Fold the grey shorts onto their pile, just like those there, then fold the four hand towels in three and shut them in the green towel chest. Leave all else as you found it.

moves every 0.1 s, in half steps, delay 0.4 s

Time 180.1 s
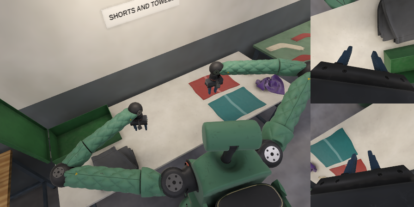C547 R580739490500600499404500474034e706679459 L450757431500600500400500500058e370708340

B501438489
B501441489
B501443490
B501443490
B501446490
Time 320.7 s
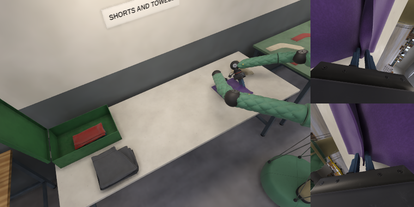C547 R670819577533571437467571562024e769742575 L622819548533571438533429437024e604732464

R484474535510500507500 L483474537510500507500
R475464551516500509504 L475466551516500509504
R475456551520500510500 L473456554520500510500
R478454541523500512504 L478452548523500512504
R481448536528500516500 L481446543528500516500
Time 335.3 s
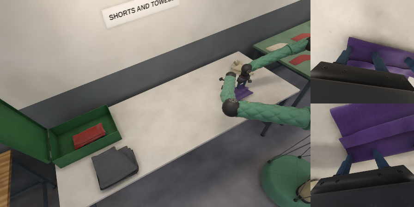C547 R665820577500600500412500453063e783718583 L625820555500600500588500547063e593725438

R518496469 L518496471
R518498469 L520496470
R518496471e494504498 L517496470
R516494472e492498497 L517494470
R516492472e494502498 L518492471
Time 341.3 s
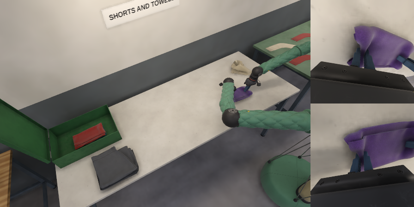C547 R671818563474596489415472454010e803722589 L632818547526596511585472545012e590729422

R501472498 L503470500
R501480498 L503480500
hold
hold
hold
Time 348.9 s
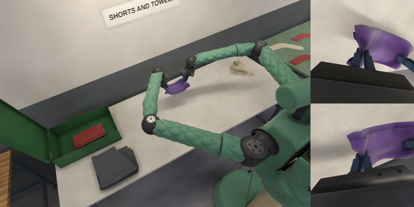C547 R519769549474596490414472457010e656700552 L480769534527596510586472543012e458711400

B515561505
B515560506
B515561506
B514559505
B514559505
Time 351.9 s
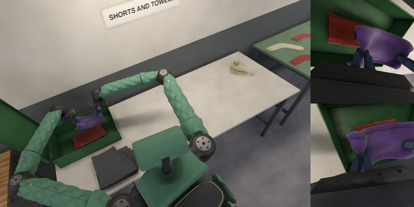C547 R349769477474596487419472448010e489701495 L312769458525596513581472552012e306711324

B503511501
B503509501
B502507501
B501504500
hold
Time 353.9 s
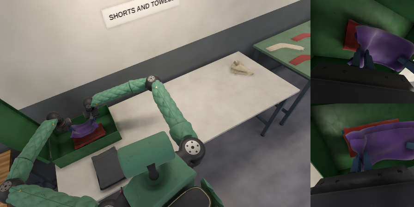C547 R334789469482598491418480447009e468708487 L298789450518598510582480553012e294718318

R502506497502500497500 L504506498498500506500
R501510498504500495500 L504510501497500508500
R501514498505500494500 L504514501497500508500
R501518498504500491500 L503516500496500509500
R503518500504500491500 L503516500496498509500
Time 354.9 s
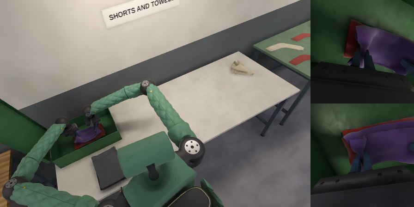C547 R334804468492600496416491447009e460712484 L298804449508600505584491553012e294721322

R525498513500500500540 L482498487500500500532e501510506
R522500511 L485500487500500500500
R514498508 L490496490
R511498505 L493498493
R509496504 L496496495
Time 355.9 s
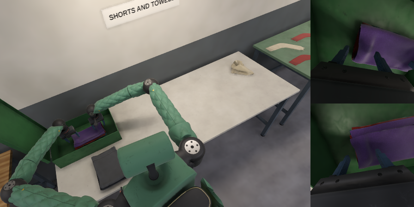C547 R340805472494600496416493447076e465712487 L291805444506600503584493553076e294720318

R504426498e482470487 L504424498498500503500e505472521
R503424500501500496500 L503422500498500503500
R503426500502500494500 L502426501498500506500
R503446500 L503448500
R503466500501500498500 L503464500499500502500
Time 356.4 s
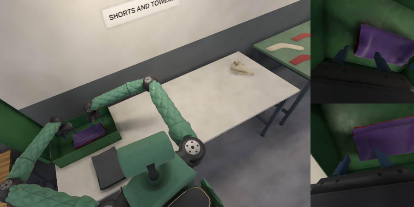C547 R341793472496600498416496447076e466704486 L291793445503600502585496553076e294715318

R503484500 L503482500
hold
hold
hold
hold
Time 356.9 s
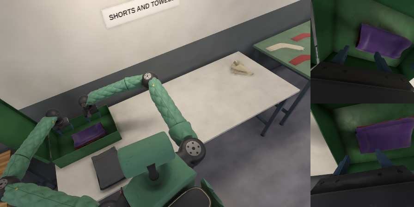C547 R341777472500600500415500447076e465696484 L291777444500600500585500553076e294707318

hold
L504496498
R504496498
hold
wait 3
B499497500
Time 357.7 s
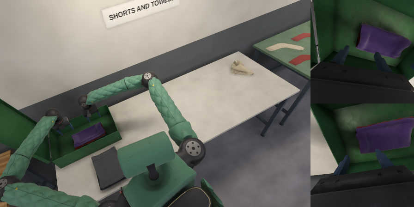C547 R341777472500600500415500447076e465696484 L291777444500600500585500553076e294707318

B498492499
R504496501 L506494499 B498488499
B497485499
B496481498
B495477498
B495473498
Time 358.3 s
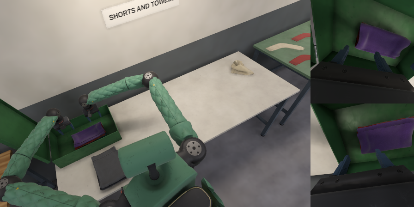C547 R343777473500600500415500447076e467696485 L293777445501600500585499553076e296707319

B494470497
B493466497
B492462497
B491459496
B491455496
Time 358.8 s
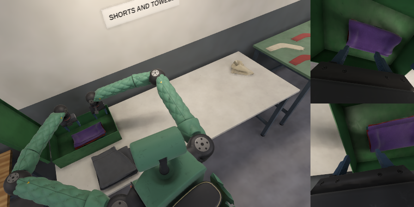C547 R357777481500600500415500447076e482696492 L307777453500600500585500553076e309707327

B490452496
B489449495
B489446495
B488443495
B488442495
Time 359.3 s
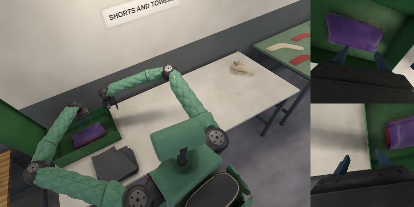C547 R377776491500600500414500448076e500696500 L328776464500600500586500552076e325707336

B487439494
B486436494
B486435494
B486433494
B486430494
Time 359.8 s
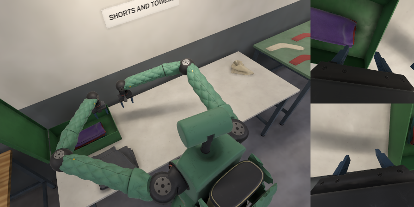C547 R412777508500600500413500450076e538696515 L362777483500600500587499550076e359707356

B485428494
B485428493
B484426493
B484425494
B485426494
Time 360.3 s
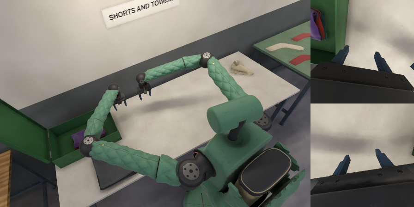C547 R450777526500600500412500452076e575696530 L399777501500600500588500548076e394707375

B484425493
B484426493
B484425493
B485426493
B485426493
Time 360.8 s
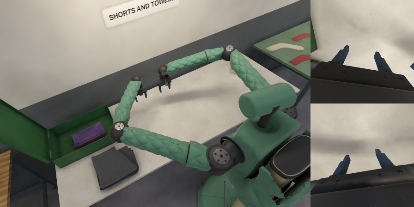C547 R488776543500600500411500454076e609696543 L437776519500600500589500546076e425707391

B484427494
B484428494
B485429494
B485429494
B486431494
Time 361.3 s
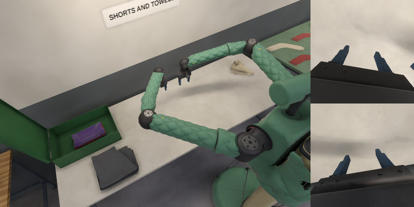C547 R531777561500600500410500456076e653696558 L479777539500600500590500544076e464707411

B486432494
B486436494
B486436494
B487438494
B488442495
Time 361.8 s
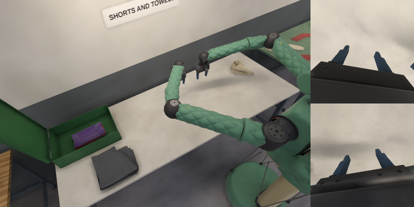C547 R576777578500600500409500459076e701696573 L523776557500600500591500541076e509707431

B488443495
B489447495
B490449495
B490452496
B490455496
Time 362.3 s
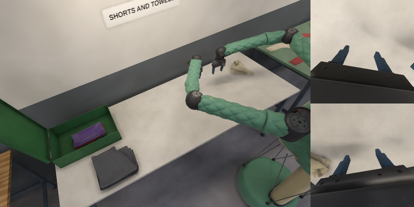C547 R608776589500600500408500460076e730696581 L555776569500600500592500540076e535707442

B491458497
B493463497
B493466497
B494470497
B495474498
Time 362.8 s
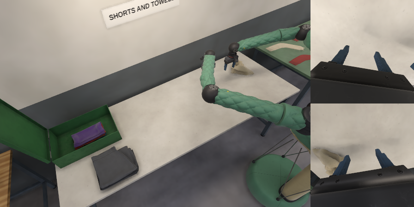C547 R639776599500600500408500462076e764696590 L586776581500600500592500538076e566707455

B495477498
B496480498
B497485499
L503496500 B497489499
B498493499
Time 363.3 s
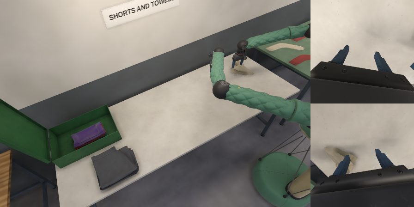C547 R655777605500600500407500463076e778696594 L601777586500600500593500537076e580707461

B500497500
hold
hold
hold
hold
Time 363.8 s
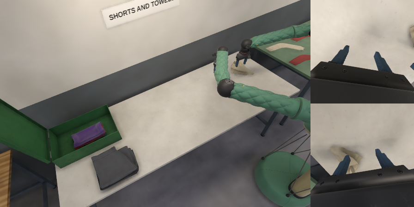C547 R662776607500600500407500463076e786696596 L609776589500600500593500537076e588707464

R512498501500506500500 L510496503500508500500
R518502503500514500497 L515500511500518500497
R525504506500522500500 L521504518500526500500
R532506511500526500500 L525506523500534500500
R535506513500528500500 L527508524500538500500
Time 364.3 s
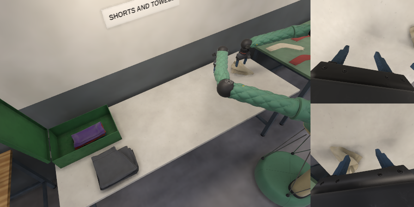C547 R662777607500600500407500464076e787696596 L609777589500600500593500536076e588707464

R535506510500530500496 L528506526502538501496
R534506507500530500500 L528504526502538501500
R533506509500528500500 L527504524500538500500
R533506509500528500500 L528506526500538500500
R535506510500530500496e512510504 L527506524500536500496
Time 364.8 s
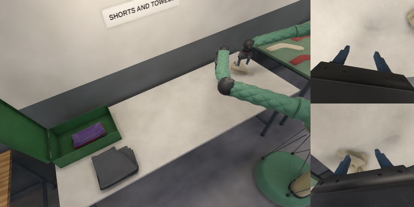C547 R670779610500600500401500488069e794695598 L615779596501600500600499504069e591709471

R535506510500530500500e510506503 L528506526500538500500
R533504509500528500500 L528504526500538500500
R533504509500528500500 L527506524502536501500
R535506510500530500496 L528506526502538501496e527514544
R532508511500530500500 L527506524500538500500e529514546
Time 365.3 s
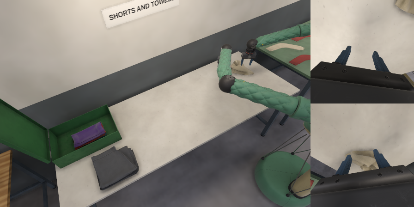C547 R678782613500600500401500516065e801694599 L622782603501600500595499469065e595711479

R533506512500530500500 L528506523500538500500e531514550
R535506510500528500500 L528508523500538500500
R534506507500528500496 L528504526500538500496
R533506509500530500500 L528504526500538500500
R533506509500530500500 L527506524502536501500
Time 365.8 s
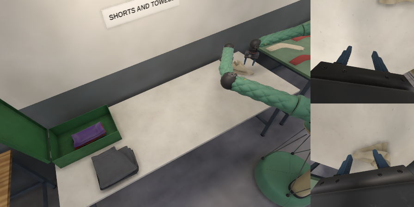C547 R686784616500600500408500540061e807694599 L628784609500600500580500440061e598712485

R533506509502528501500 L527506524502536501500
R533506509502528501496e510508503 L527506524500538500496
R533506509500530500500e506506502 L527504524500538500500
R533506509500530500500 L527506524500538500500
R533506509500530500500 L527508524500538500500
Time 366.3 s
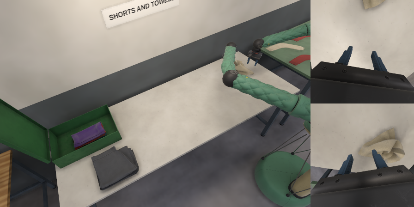C547 R695787619500600500424500565057e816694600 L635787617500600500551500414057e605714494

R530506510500528500496 L527506524500538500496
R530506510500528500500 L525504523502538501500
R533506509500530500500 L527504524502538501500
R533506509500530500500 L525506523500538500500
R531506508500528500496 L525506523500538500496
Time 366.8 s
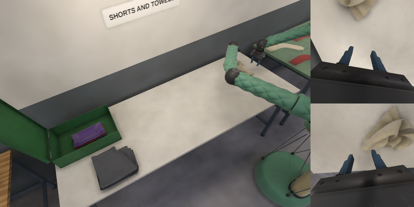C547 R703789622500600500445500584049e823693600 L642789625500600500518500402049e611717502

R531506508500528500500e506510502 L524506522500536500500
R531506508500528500500e506510502 L525506523500536500500
R523504506500522500500e500512503 L519504519500528500500
R516502505500518500500 L513502512502522501500
R507498500 L506500505502512501500
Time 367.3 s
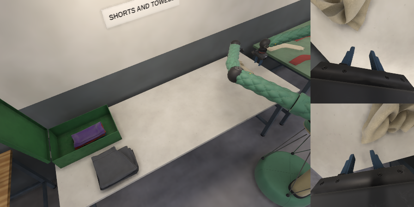C547 R711792625499600500467500595045e828693599 L648791631500600500485500401045e616719508

hold
hold
R500496497
hold
hold
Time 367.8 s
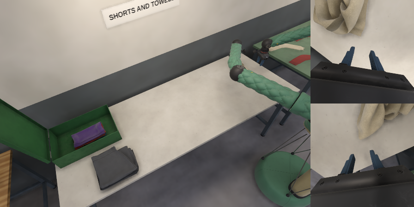C547 R716793627499600500483500598045e833693599 L652793635499600500465500406045e621720512

L498496496
hold
hold
hold
L504506498500502500497
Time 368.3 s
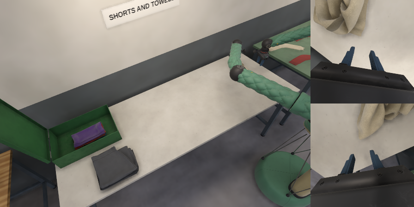C547 R716793627499600500483500598045e833693599 L652793635499600500466500406045e621720513

L512520501500506500489
L523540502500510500500
L534554505501516498493
L538562505501518498500
L534560505500516500497
L528546503500512500500
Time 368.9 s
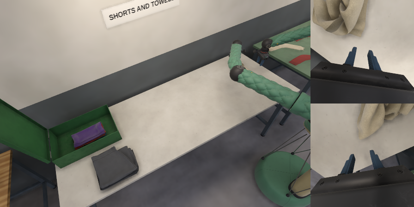C547 R716793627499600500482500598045e833693599 L654796636499600500463500407034e623723514

L517528500500508500500
L507524497
L501530496
L500534497
L500530500502500501507
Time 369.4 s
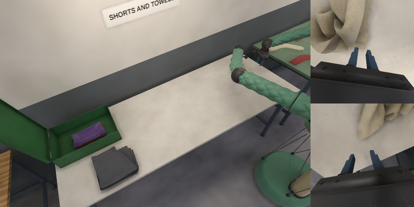C547 R716793627499600500482500598045e833693599 L662811638500600500451500413024e628730518

L502518501
L502506501500500500513
L503500502
L503500502500500500507
L503500502
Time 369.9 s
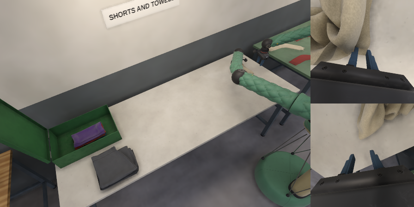C547 R716793627499600500482500598045e833693599 L663819638499600500450500413024e629734518

L503500502
L502502501
L500508500
L500510497
L500510497501500498493
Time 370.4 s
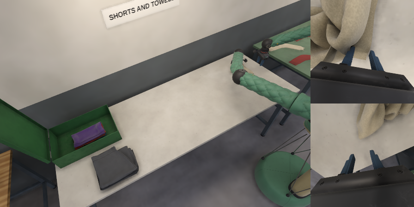C547 R716793627499600500482500598045e833693599 L664821640499600500450499413044e631736520

L501504498
L501502498500500500490
L502504501500500500490
L503502502500500500490
L505502504500500500492
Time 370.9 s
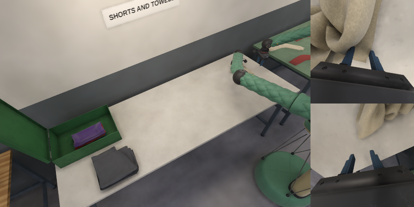C547 R716793627499600500482500598045e833693599 L664823640500600500450500413038e632737520

L505504504500500500490
L505502504
L503502502500500500493
L504504505
L504502505
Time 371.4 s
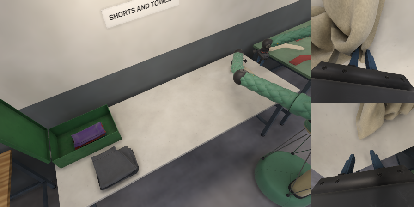C547 R716793627499600500482500598045e832693599 L665823641500600500450500413015e634737521

L505502504
L503504502
L503504502
hold
hold
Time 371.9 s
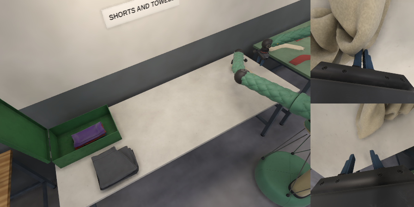C547 R716793627499600500482500598045e832693599 L666823643500600500450500413006e636738523

hold
L497498493
R498498496 L494494488
R495498494 L488484479
R493496493 L480474470
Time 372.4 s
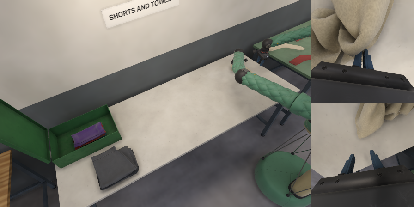C547 R716793627499600500482500598045e832693599 L666823644500600500450500413006e637738523

R493494490 L475468467500496500500
R493496490 L476472465500492500500
R493498493 L473478466500484500500e482494484
R495500494 L470482466500474500500
R495500494 L467484466500472500500
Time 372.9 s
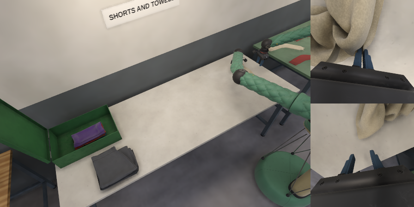C547 R715793626499600500482500598045e832693599 L662819639500600500451500413006e629735519

R493498493 L467486466500472500500
R491498491 L469486465500472500500
R491498491 L467486464500472500500
R493498493 L469488465500474500500
R493498493 L466490465500476500500
